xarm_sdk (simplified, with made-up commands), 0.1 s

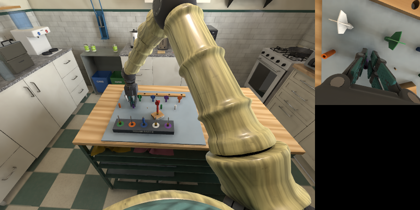R 846 -144 44, 0 0 -100, -42 -91 0, 12. Base. Head -23 41. Camera 128 -33 636, 70 -29 -66, -38 -92 0
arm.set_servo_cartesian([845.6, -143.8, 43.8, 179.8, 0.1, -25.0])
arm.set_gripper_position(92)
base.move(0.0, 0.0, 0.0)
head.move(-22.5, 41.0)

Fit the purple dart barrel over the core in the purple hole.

arm.set_servo_cartesian([844.5, -144.6, 62.4, 179.8, 0.2, -25.0])
arm.set_gripper_position(3)
